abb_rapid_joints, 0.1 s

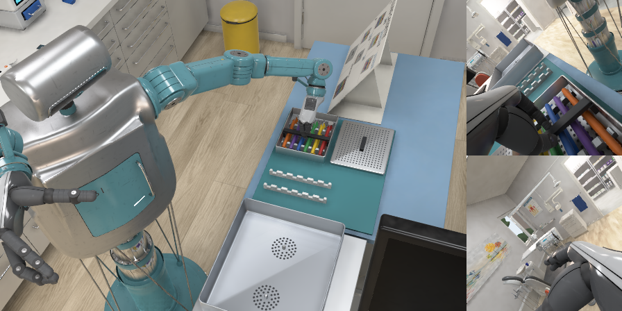R joints 125 38 -66 109 -131 95 -26, 509 -152 706, 83 55 -10, 54 -84 -11, 96, tips 15 -12 123, 21 106 124, 4 106 125. L joints -28 64 36 44 106 -93 -122, 161 664 48, 2 1 -100, -51 86 0, 1, tips 16 -36 124, 16 -60 126, 7 -45 63. Torso joints 385. Base. Camera 947 -158 1233, -55 36 -75, 63 77 -9
T_ROB_R: MoveAbsJ [124.6,38.0,-65.7,109.2,-131.4,95.3,-26.5], vmax, fine, tool0;
T_ROB_R: g_MoveTo 96.0;
T_ROB_R: Set_thumb [15.0,-12.0,123.1];
T_ROB_R: Set_index [21.2,105.6,124.3];
T_ROB_R: Set_middle [4.0,106.3,125.3];
T_ROB_L: MoveAbsJ [-27.7,63.5,36.3,44.0,105.8,-93.5,-121.7], vmax, fine, tool0;
T_ROB_L: g_MoveTo 1.2;
T_ROB_L: Set_thumb [15.5,-36.4,124.2];
T_ROB_L: Set_index [16.5,-60.2,125.9];
T_ROB_L: Set_middle [6.9,-44.9,62.7];
Set_torso [385.3];
Set_base [0.0,0.0,0.0];

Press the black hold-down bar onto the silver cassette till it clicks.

T_ROB_L: MoveAbsJ [-27.6,63.5,36.2,44.0,105.8,-93.4,-121.8], vmax, fine, tool0;
T_ROB_L: g_MoveTo 4.7;
T_ROB_L: Set_thumb [15.3,-33.6,124.3];
T_ROB_L: Set_index [15.9,-63.1,125.9];
T_ROB_L: Set_middle [6.8,-44.9,62.6];
Set_base [0.2,-0.1,0.0];
